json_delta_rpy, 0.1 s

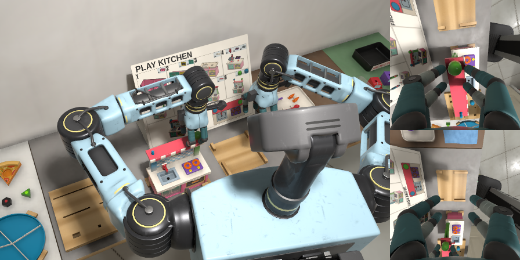R 453 -124 221, -1 0 -100, -96 -29 1, 51, tips 19 -34 130, 19 34 131, -19 34 131, -19 -34 131. L 431 76 187, 1 0 -100, -99 -15 -1, 32, tips 19 24 131, 19 -24 131, -19 -24 131, -19 23 131. Base. Camera -221 255 1109, 58 -16 -80, -18 -98 7

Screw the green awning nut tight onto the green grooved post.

{"right": {"grip": 0.47}, "left": {"position": {"x": -2.0, "y": -1.0, "z": 0.1}, "rotation": {"roll": 0.0, "pitch": 0.0, "yaw": 7.7}}}
